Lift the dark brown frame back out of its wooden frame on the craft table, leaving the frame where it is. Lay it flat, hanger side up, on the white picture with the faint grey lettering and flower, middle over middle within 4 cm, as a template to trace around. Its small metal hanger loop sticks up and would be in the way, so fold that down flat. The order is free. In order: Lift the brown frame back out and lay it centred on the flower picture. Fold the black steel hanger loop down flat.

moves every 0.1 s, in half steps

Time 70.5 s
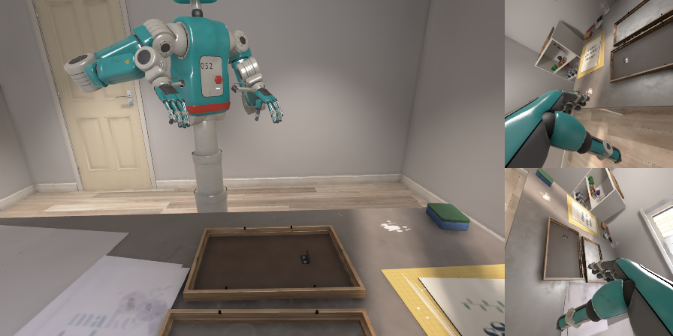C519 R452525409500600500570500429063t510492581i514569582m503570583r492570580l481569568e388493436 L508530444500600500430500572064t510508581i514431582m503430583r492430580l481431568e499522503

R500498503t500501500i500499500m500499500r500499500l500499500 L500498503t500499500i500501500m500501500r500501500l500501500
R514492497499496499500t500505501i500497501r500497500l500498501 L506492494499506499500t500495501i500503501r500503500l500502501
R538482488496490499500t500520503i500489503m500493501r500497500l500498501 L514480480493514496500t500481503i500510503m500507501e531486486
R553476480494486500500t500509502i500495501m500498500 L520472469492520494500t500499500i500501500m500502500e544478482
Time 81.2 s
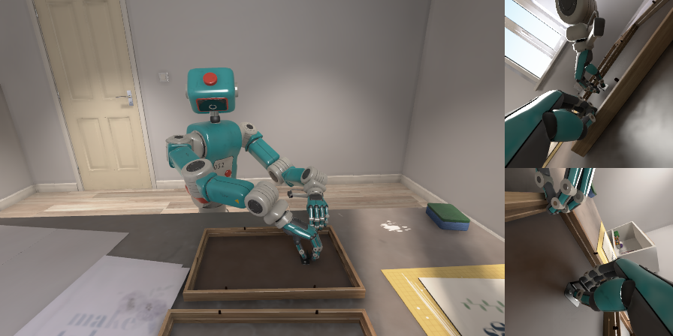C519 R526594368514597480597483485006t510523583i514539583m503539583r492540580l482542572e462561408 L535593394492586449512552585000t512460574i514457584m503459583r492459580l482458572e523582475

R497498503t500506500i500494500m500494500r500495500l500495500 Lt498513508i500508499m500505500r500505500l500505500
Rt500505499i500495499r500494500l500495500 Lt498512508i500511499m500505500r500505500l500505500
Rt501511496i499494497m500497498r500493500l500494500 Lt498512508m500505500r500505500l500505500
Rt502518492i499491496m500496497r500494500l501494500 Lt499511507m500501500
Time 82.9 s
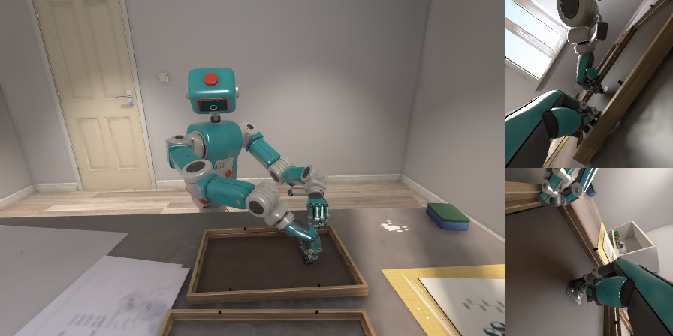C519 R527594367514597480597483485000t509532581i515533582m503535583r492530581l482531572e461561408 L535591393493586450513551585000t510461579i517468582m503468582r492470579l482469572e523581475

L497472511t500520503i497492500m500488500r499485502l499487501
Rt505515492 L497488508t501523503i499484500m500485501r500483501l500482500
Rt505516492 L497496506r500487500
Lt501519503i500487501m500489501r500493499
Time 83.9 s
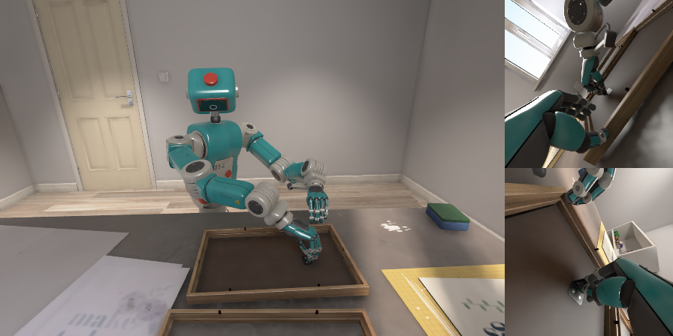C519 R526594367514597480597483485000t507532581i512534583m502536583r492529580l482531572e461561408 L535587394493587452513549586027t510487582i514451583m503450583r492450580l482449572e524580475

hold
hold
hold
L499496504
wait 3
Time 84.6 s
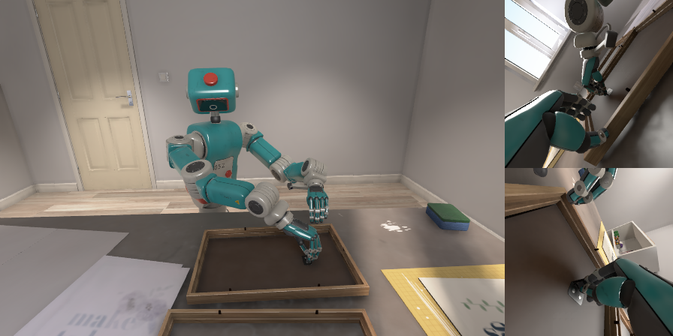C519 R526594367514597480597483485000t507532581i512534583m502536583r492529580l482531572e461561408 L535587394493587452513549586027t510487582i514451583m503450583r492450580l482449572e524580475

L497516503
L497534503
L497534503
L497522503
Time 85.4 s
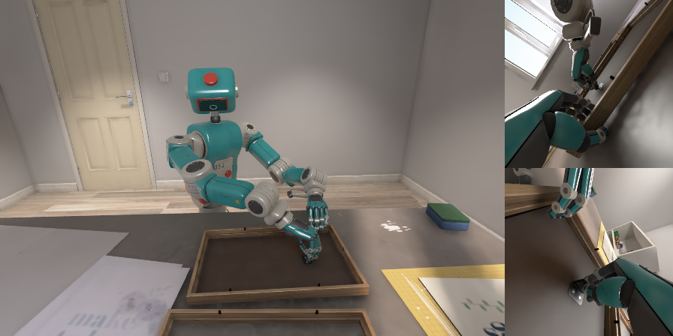C519 R526594368514597480597483485000t507532581i512534583m502536583r492529580l482531572e461561408 L535594394493588452513548587025t510485582i514451583m503450583r492450580l482449572e523582475

L497500503500500500500
Lt499496500i500507499m500506499r500505500l500505500
Lt499495500i500507500m500506500r500505500l500505500
Lm500505500r500505500l500505500
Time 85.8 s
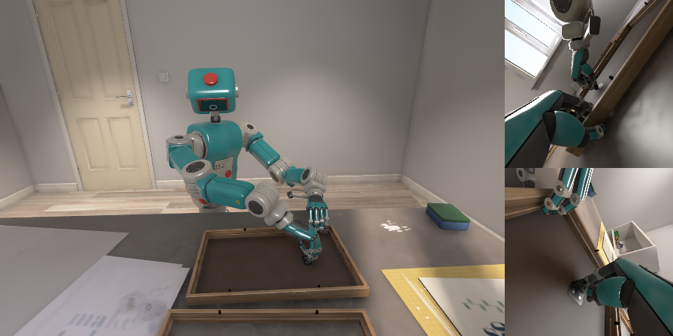C519 R526594367514597480597483485000t507532581i512534583m502536583r492529580l482531572e461561408 L535594394493588452513548587013t510481582i514459583m503458583r492457580l482455572e523582475

Lt500501500i499500500m500505500r500505500l500505500
Lm500505500r500505500l500506500
Lt500499500i499502499m500502500r500506500l500506500
Lt501486496i500510497m500502498r500506500l500507500
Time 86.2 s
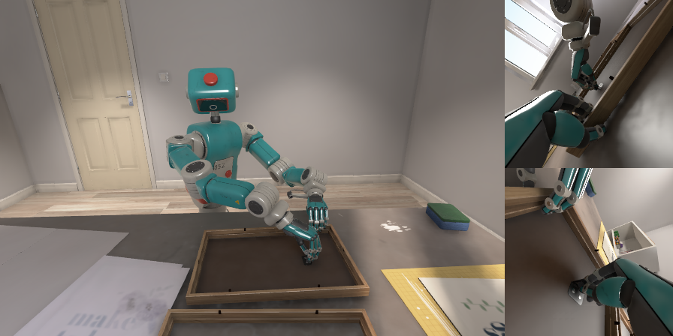C519 R526594367514597480597483485000t507532581i512534583m502536583r492529580l482531572e461561408 L535594394493588452513548587011t510482583i514460583m502462583r491463581l481463572e523582475

Lt502477491i500515495m500504497r500504499
Lt503471485i499517493m501506496r501505498
Lt503472486r501506498
Lt502474487l501502499
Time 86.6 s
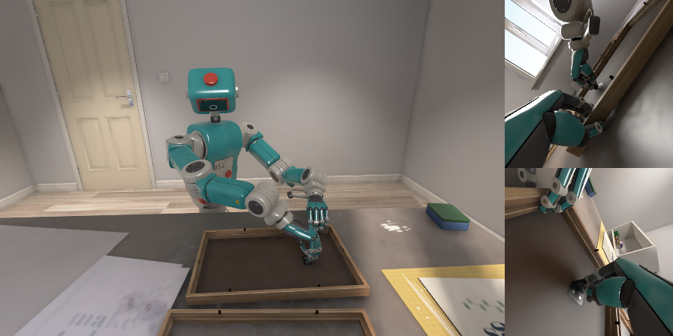C519 R526594367514597480597483485000t507532581i512534583m502536583r492529580l482531572e461561408 L535594394493588453513548587008t511479582i515461584m503462582r491464581l481466573e523582475

Li498517492r501506497
Lr501507497
hold
R497496514 L499490501503502500500
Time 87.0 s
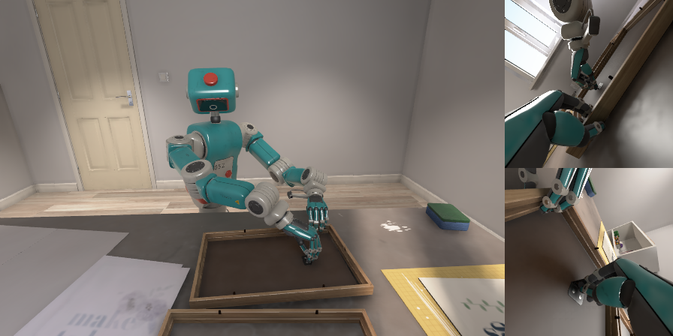C519 R527594368514597480597483485000t507532581i512534583m502536583r492529581l482531572e461561408 L535594394493588453514548587008t511479582i513461583m503462582r491465581l482467572e523582475

R498498524500502500500 L499476499511506497500
R504500538504510501500 L499468496514508497500
R512500555513520507500 L497470497513506499500
R515498558515526510500 L496478501507504499500t501475487i500518492m500506498r502506497
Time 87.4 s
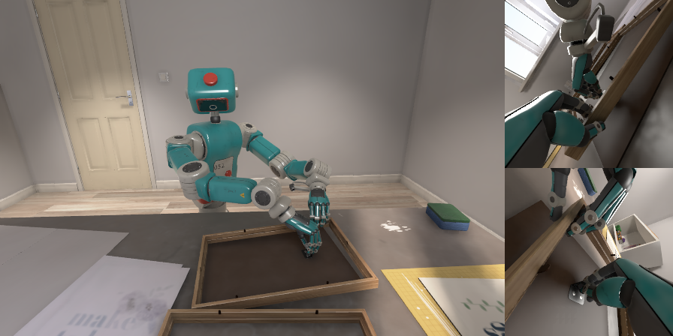C519 R528595374510598483596486478000t506532581i512533582m502536583r492529581l482531572e459561407 L535589392492592461518540590007t511479582i513461583m503462582r491466581l482468572e523574471

R509496544517532509500 L497488506504502499500
R504496527515536507500
R497496517513536504500i501492496 L497496506500502500500
R491498511511536503500t506518491m501492497
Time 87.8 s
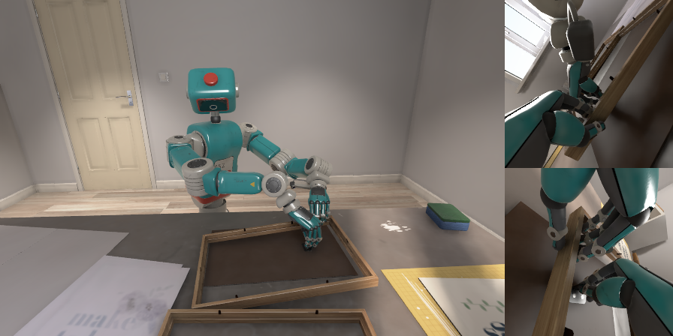C519 R529594380502600493587495451000t507532581i511532582m502537583r492529581l482531572e461560408 L535588392492593463520538590007t511478582i513461584m503463582r492466581l482468572e524573470

R484498507513538502500t505517492m501493498
R479498504513538502500t506519490i502492496m501492497 Lt499475488m499505498
R475498502508538500500t507522488i502491496
R473500501504538501500t507524485i500491495m501491496e497494497
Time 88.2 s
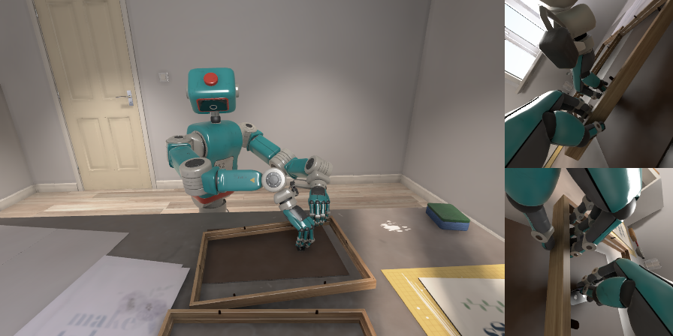C519 R525594380500600499571500429000t505532581i513531581m503538583r492529581l482531572e460559407 L535588392492593463520538590007t511479582i513461584m502463582r492466581l482468572e524572470

R472500500503540500500t508524485i499493496e494492497
R470500498501540499500m500490496
R470500498500540500500t509522486 L497496506
R472500497500540500500
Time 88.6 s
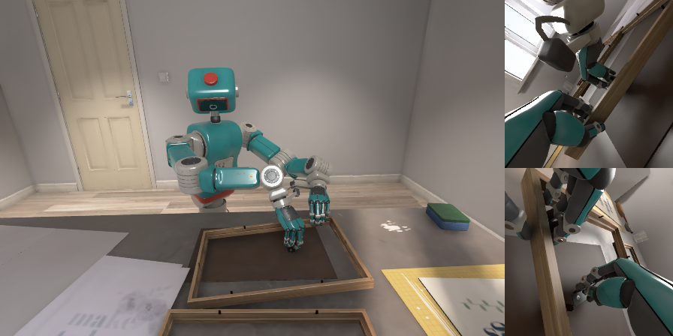C519 R521594380500600500551500414000t503533580i515528580m503539583r492529581l482531572e458558406 L535588392492593463520538590007t510479582i513461583m502463582r492466581l482468572e523572470

R470500495500540500500t512522487i498497499 L499496504500500500500
R472500494500540500500t511521488i499496498
R472500494501540501500t511521488i499496498r500503500l500503500
R475500494501540501500 L497496506501500499500
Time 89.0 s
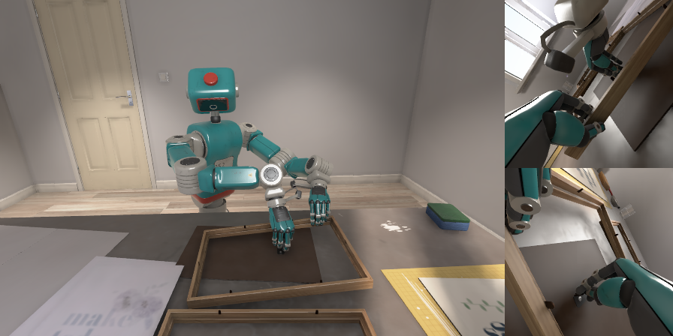C519 R515594378500600500522500402000t500535579i513523578m502539583r492531580l482532572e457558406 L535588392492593464520537591007t510479582i513461583m502463582r492466581l482468572e523572469

R475500494500540500500 L496494504
R476500495500540500500 L496494504
R476500495500540500500 L496494504501500499500
R479500495500540500500 L497492506503500500500
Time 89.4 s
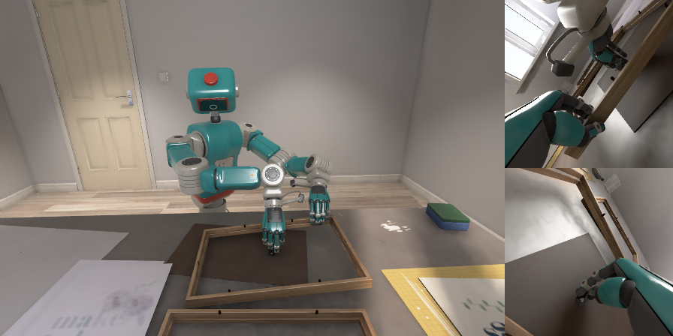C519 R510594376500600500494500400000t499537577i512522577m503539583r492532580l482534572e458558406 L535587392493593465521536591007t510479582i513462583m502463582r492466581l482468572e523571469

R479500495500540500500 L499492504503500500500t499474487m501503498r501507496
R483500497500532500500 L499492504
L496494504
L496496504500500500500
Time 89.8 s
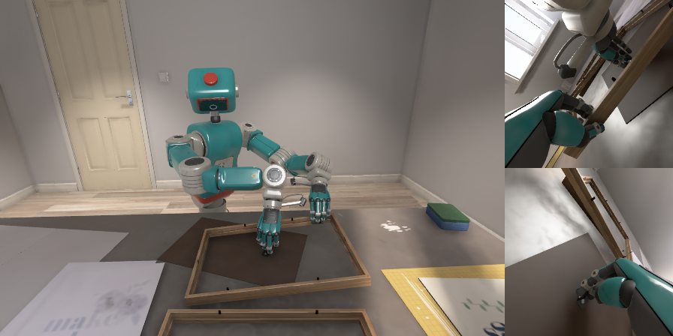C519 R508594375500600500477500403000t498538577i512522577m503539583r491533581l482534572e460558407 L535586392493594466521535592007t509479582i513462583m502462582r491465581l482468572e523569468

R499500504500502500500 L497498506
hold
hold
hold
